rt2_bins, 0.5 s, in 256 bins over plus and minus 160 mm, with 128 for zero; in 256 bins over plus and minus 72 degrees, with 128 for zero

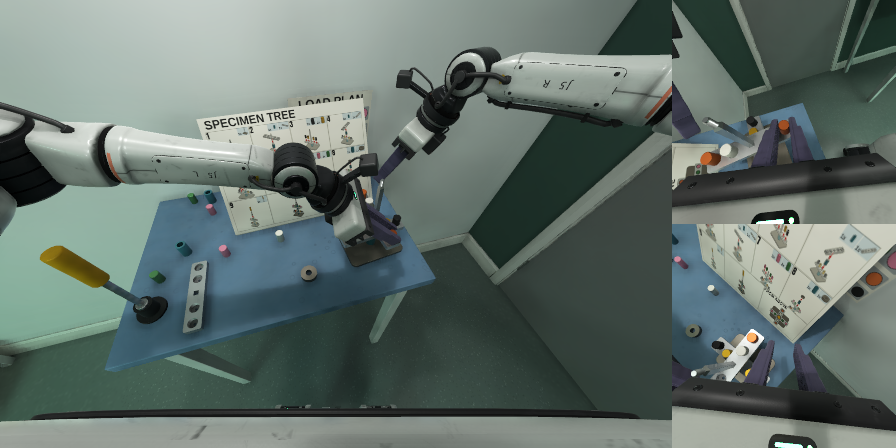R 609 -123 961, 26 33 -91, 79 -61 0, 36. L 441 -119 928, 12 -69 -72, -99 -12 -5, 19. Base. Head 0 50. Camera 147 0 1308, 65 0 -76, 0 -100 0

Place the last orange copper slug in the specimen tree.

0 128 128 128 128 128 128 183 127 129 127 127 127 128 174 128 128 128 128 128
